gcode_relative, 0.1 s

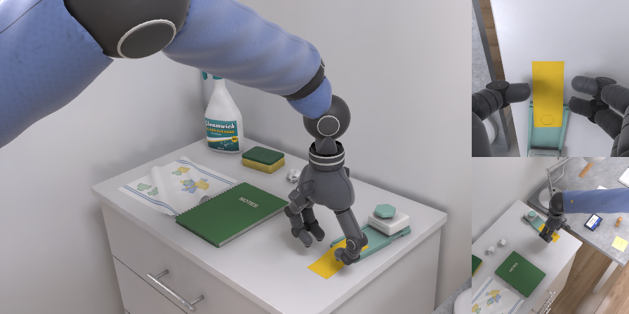R 433 -937 37, 1 2 -100, 77 63 1, 48, tips 0 -36 160, 15 35 161, -15 34 161. Camera -426 -874 658, 89 9 -44, 6 -99 -9

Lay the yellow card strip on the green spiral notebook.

G91 G1 X-2.8 Y1.8 Z-7.3 A0.2 B0.1 C1.0 S48.5
